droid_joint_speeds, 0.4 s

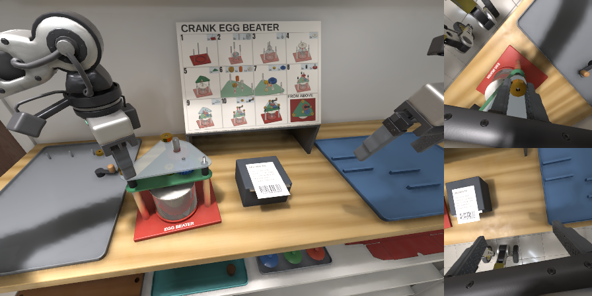R joints 109 78 -80 126 -82 95 38, 376 -300 227, 34 6 -94, 18 -98 0, 110. L joints 96 47 -78 113 -80 104 -163, 393 175 177, 1 0 -100, 78 63 1, 24. Torso joints 384. Base. Camera 127 -2 421, 80 -2 -60, -2 -100 0

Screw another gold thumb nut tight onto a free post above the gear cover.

[0.00, 0.00, 0.00, 0.00, 0.00, 0.00, 0.00, 0.00, 0.00, 0.01, 0.01, 0.00, 0.01, -0.01, -0.01, 0.68, 0.000, 0.000, 0.000, 0.000]
